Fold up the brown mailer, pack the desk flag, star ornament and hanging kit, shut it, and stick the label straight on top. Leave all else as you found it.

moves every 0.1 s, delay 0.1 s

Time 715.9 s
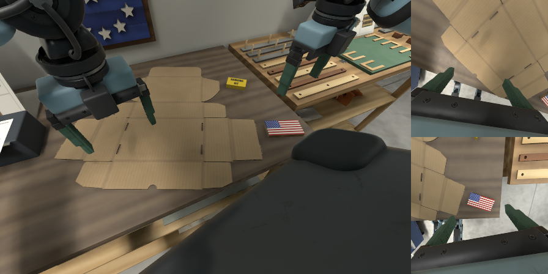C553 R555562336500600500582500557110e623534310 L460566301499600500583501556110e407516246 E466553

hold
R500497500 L500498500
R500491500e499495501 L500491500e499503502
R500484500e499491501 L500483500e499502503
R500479500e498489502 L500479500e500497503
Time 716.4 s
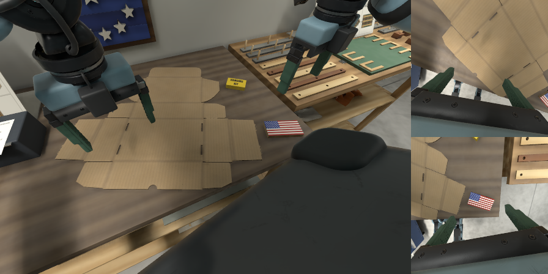C553 R555561336500600500582500557110e622535311 L459565301499600500583501556110e406518247 E466553

R500480500501500500500e498488502 L500480500e501494501
R500483500e499488501 L500483500e501492501
R500484500500500500500e499487500 L500485500e501490500
R500485500e499487500 L500485500501500501500e501489500
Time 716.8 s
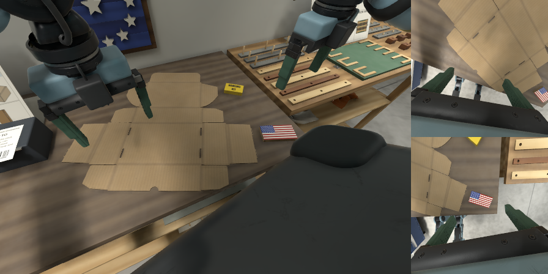C553 R554559338500600501582500557110e620537313 L458563303499600500583501556110e406522249 E466553

R500484500e499487500 L500484500e501489500
R500484500e499487500 L500484499500500500500e501488500
R500483500e499487501 L500482500e502487500
R500484500e499487500 L500484500e502488500
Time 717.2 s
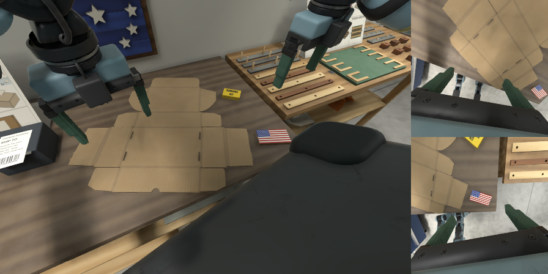C553 R553559339499600501582500557110e619538315 L457563305499600500583501556110e405525250 E466553

R500485500e499488501 L500485500e502488500
R500486500e499489500 L500487500e501489500
R500488500e499491500 L500488500e501491500
R500491500e499494500 L500491500e501493500
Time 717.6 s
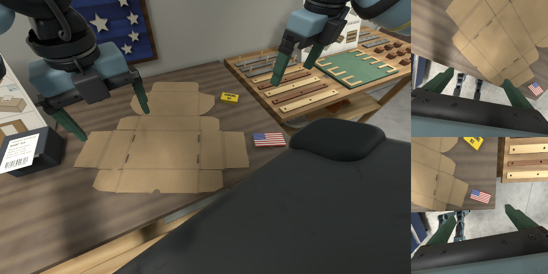C553 R551559341499600501582500557110e617539317 L456563306499600500583501556110e405526252 E466553

R500495500e499497500 L500495500e502498499
R500496500e498498500 L500497500e502499500
R500496500e498498501 L500496500e502499500
R500498500e499499501 L500498500499500499500e502500499
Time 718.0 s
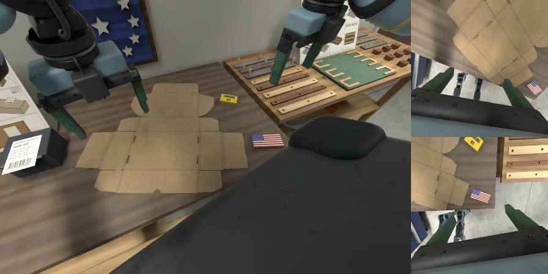C553 R551559342500600501582500557110e616540318 L456563307499600500583501556110e405527252 E466553

Re500496499 Le501499499
R500501500499500500500
R500501500
hold
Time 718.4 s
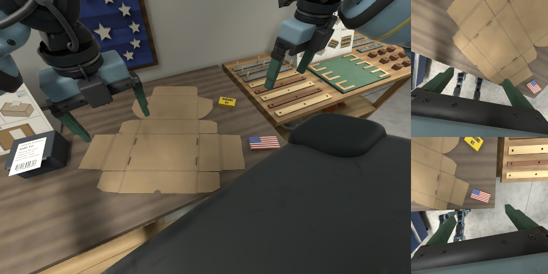C553 R550564343500600500582500557110e615543319 L455568308500600499583501556110e405531253 E466553

E501500
E512497
E533492
E562485
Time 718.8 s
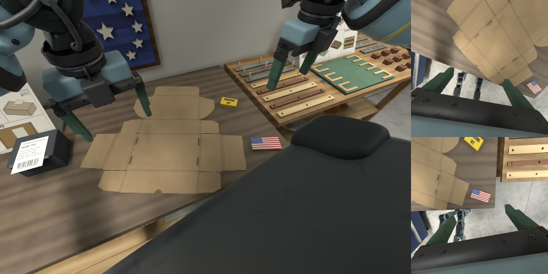C553 R553563342500600500584500555110e617543316 L457568309499600499584501554110e405531256 E467553

L500500500 E592477
E620470
E642465
E656462
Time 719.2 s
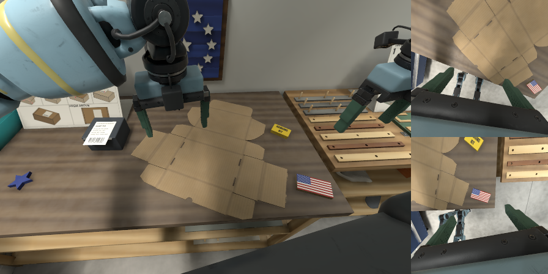C547 R592565310500600500599500517110e641545261 L491569319499600500599501516110e422533290 E490547

E662460
E660461
E650463
E634467
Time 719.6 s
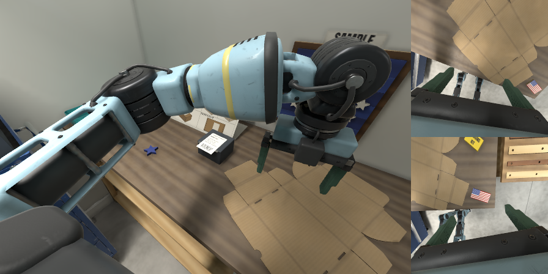C537 R621569231500600500586500449110e627548162 L549573302499600500586501449110e478536325 E530537

E610473
E581480
E548488
hold
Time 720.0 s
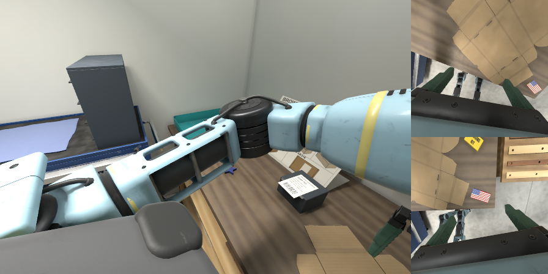C530 R609571175500600501554500416110e583550111 L577575272499600501553501415110e523538323 E557531

hold
hold
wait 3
E499501
E485506
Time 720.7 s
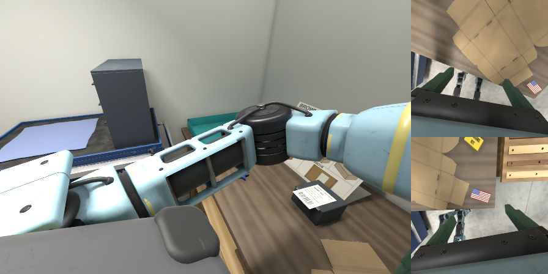C530 R606571170500600501550500413110e577551107 L579575268499600501549501413110e528539322 E560530

E458517
E424531
E393544
E372552
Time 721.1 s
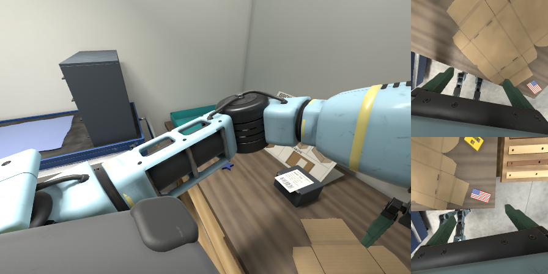C533 R613570186500600500562500422110e594549120 L572574279499600500561501421110e514537325 E552533

E364555
E370553
E391545
E424531
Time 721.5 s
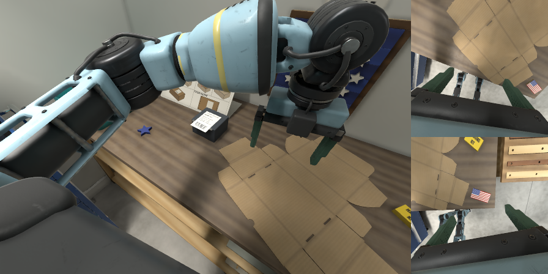C546 R619565256500600500594500467110e638545189 L534570312499600500594501466110e460533320 E519546

hold
hold
hold
hold
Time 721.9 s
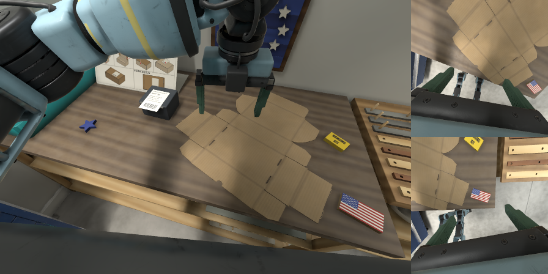C552 R608563287500600500600500492110e644543228 L512568320499600500600501492110e439531308 E504553

hold
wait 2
B500501498
B500505490
B499511479
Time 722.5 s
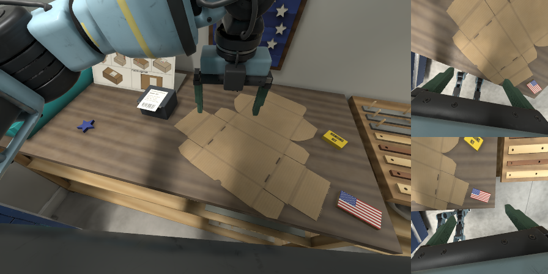C552 R608564288499600500600501493110e644543229 L512568320499600500600501492110e438531308 E504553

R499499500500500499500 B499517467
B499523456
B499528448
B499531441
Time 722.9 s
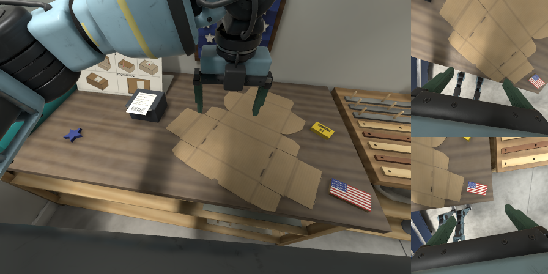C552 R608563288500600500600500493110e645543232 L512568320499600500600501492110e437531307 E504553

B499533437
B499534434
B499534434
B499533436
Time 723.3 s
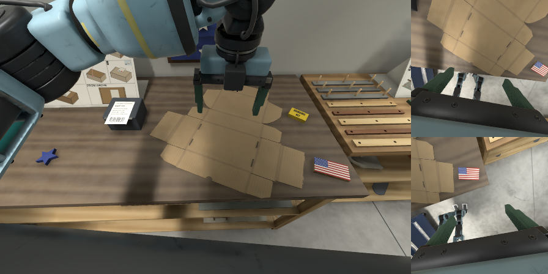C552 R608563288500600500600500493110e645543233 L512568320499600500600501492110e438531307 E504553

B499531440
B499528446
B499524454
B499519464
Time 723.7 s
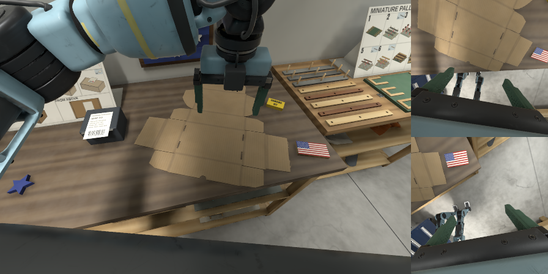C552 R608563288500600500600500493110e645543231 L512568320499600500600501492110e438531307 E504553

B499513475
B500507487
hold
hold
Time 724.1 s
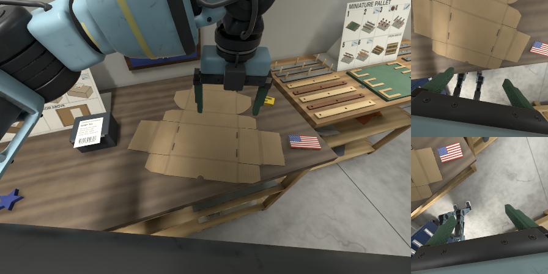C552 R608563288500600500600500493110e644543229 L512568320499600500600501492110e439531308 E504553

hold
hold
hold
hold
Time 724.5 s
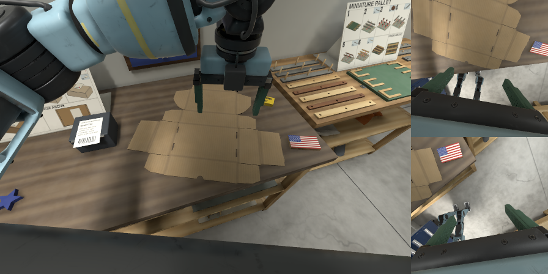C552 R608563288500600500600500493110e644543229 L512568320499600500600501492110e438531308 E504553

hold
R517479502512508506480 L480512505498496487460
R535458504523517512500 L459523510496491475460
R534452503525523517500 L454523500492488468460
R524460503521526523500 L464516481488487463460
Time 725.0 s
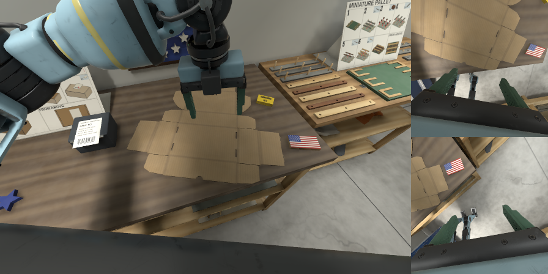C553 R615555289492598517598511482093e645539217 L503573322518598497598482499087e421539307 E504553

R511481506511526530500 L487503466480488463460
R494505510500524536500 L512485457472491467460
R482522515492522539500 L527470456466494471460e490530486
R476529516487521539500 L531460459462497475470e505526495
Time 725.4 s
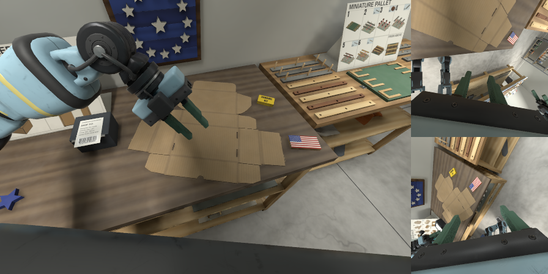C552 R620546291464584541570554453090e643534200 L497574309566572480575439527030e393561295 E504553

R473530517484520538500 L528452464459500479500e514526500
R471530517482520537500 L522447469457503481500e519527501
R471530519480520536500 L515445476456505484500
R470530521478520535500 L508445481455507487500
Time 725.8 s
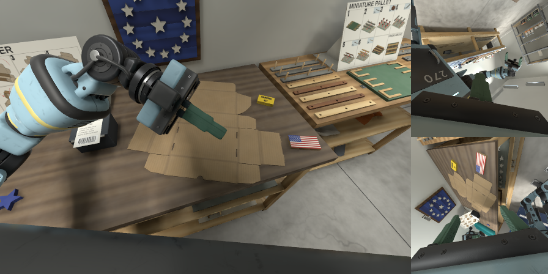C552 R608558299433562541514564424090e643535200 L508554292583526451554446565000e397571293 E504553

R469529523477520535500 L503447486455509491500
R468528524476520534500 L499450490455511494500
R467527526474519532500 L497455494456513498500e513514498
R464527529473519531500 L496461497456514502500
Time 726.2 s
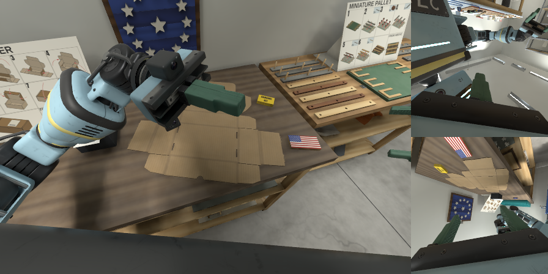C552 R595571309419537546462527412090e645538208 L510531286578478441558490580000e405581293 E504553

R460525532472519530500 L499469500456515506500
R455524534471519529500 L502476503457515510500
R450520538471520528500 L506486505458513514500
R446514541471520525500 L510495507459511517500
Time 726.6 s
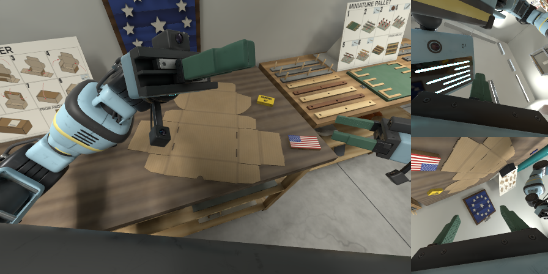C552 R578582323421522557439467428090e645548221 L509517286570448451571543556000e407584292 E504553

R446506539474518520500 L512505509463508517500
R450496536480516516500 L512513510468505517500
R453491536483516513500e481487556 L511518510470503518500
R451484539482518511500e473479562 L511527512469501520500
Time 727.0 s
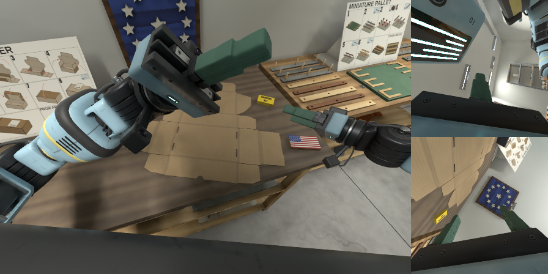C552 R556586341431523569443425467090e640554243 L514519289580446472558581511000e402581291 E504553

R447477544481521509500e462470569 L511539516465498523500
R450477545479525507500e450465569 L506550519464494526500
R457483543475528506500 L500558521465491527500
R467498532472527505500 L493565521467488527500
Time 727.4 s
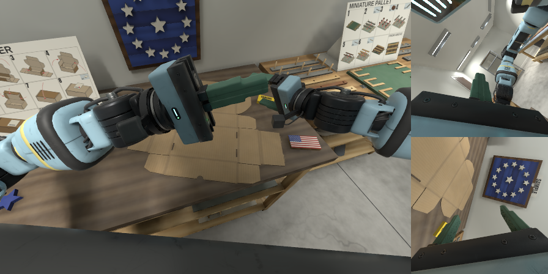C553 R536578359451536579452413509090e624543271 L519535296595469498528590466000e393573290 E504553

R477517520469524504500 L487571520468486528500
R483532508465522504500 L480574518469485530500e484472497
R485543498463520505500 L473575515471484531500e489474499
R483549487461519508500 L467575511473484532500
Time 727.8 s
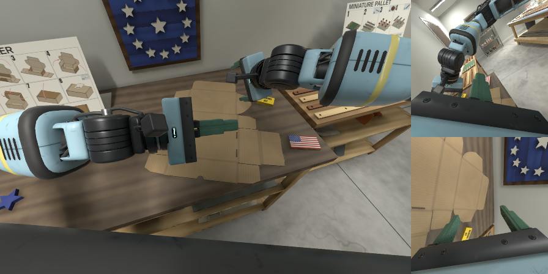C552 R525585369476570567472429564090e601533289 L513566305596516522505569428000e384562288 E504553

R480550479459518510500 L463573507474485534500
R476546474459517513500 L462569502475488537500
R474538473462517514500 L463562496475492538500
R483522482476511509500 L467549490476497538500
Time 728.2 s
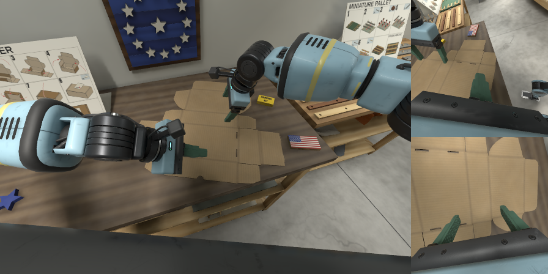C552 R516606362476595522502478598090e584544296 L498598308568570524496535407000e384553290 E504553

R493508493 L473536486477502537500e539481527
R499500499499500501500 L485518489484503524500
L496505495494502509500
R500500500
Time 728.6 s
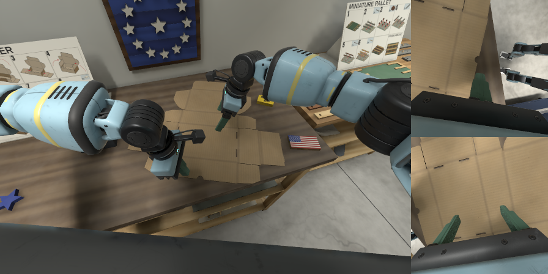C552 R511612357469595504512500599090e578550297 L485614304526597498488501401000e396547299 E504553

hold
L502499501500500500500
hold
hold
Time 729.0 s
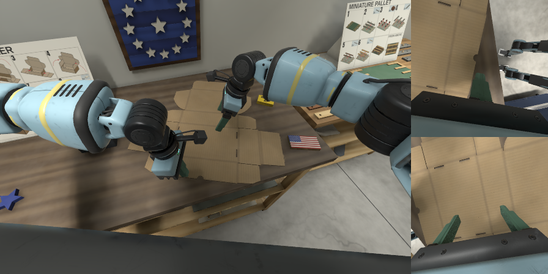C552 R512612357469595504512500599090e579550297 L486614304524597497488500401000e397546299 E504553

R501500500
hold
hold
hold
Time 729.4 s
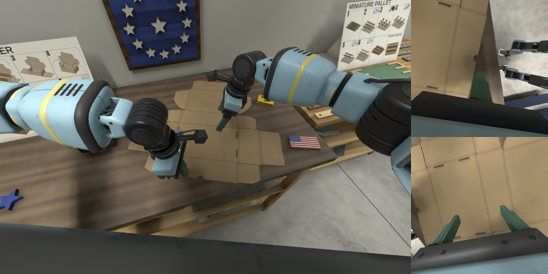C552 R512612357469595504512500599090e579550297 L486614304524597497488500401000e397546299 E504553

R498518507 L505521498
R496534512e479518502 L509539497500499500500
R497533509e481516502 L506535498
R499520505 L502521500
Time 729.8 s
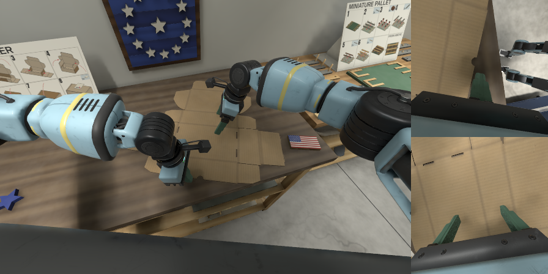C552 R511621360469595503512500599090e574554297 L488624303524597497488500401000e400551300 E504553

R500513500 L501513499
R500509499 L501509499
R500505500 L500506499
hold
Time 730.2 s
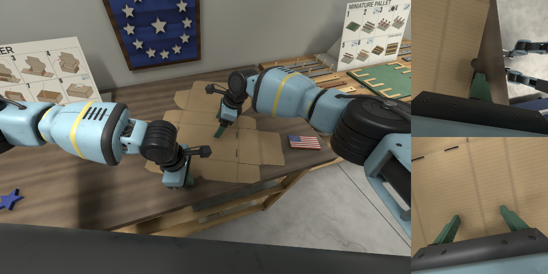C552 R511626361469595504512500599090e572558298 L488628303524597498489500401000e401555301 E504553

hold
R501509499 L501505502
R501515498 L501503504
R500517497 L501503507
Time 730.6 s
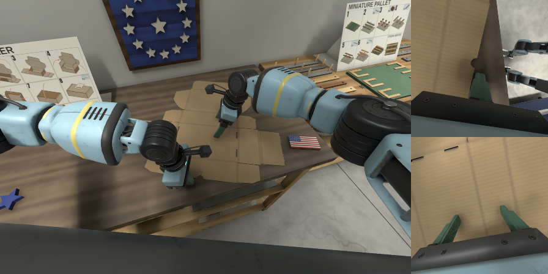C552 R511626362468595505512499599090e572558298 L488628304524597497488500401000e401555301 E504553

L501503509
L501502510
L501501509
L501498507
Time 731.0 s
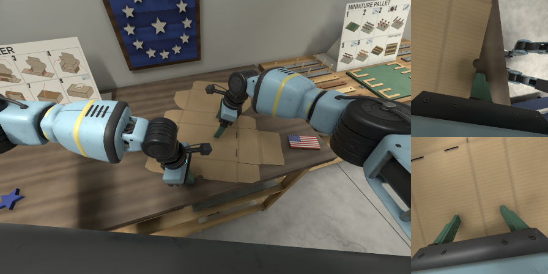C552 R511626362468595505512499599090e572558298 L488628305524597496488499401000e401555301 E504553

L501494506502500500500
L501488507507500499500e498489501
L501484509512500498500
L502482512513500498500
